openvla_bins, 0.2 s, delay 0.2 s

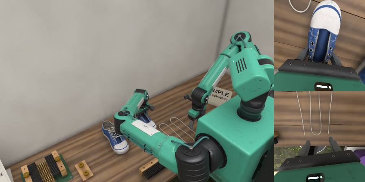R 341 192 1302, 3 81 58, 71 -42 56, 67. L 32 191 1510, 4 81 59, -76 41 -51, 70. Base. Camera 1073, -3 -81 -59

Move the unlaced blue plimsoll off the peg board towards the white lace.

128 128 128 128 128 128 155 128 129 128 127 128 129 223 128 128 128
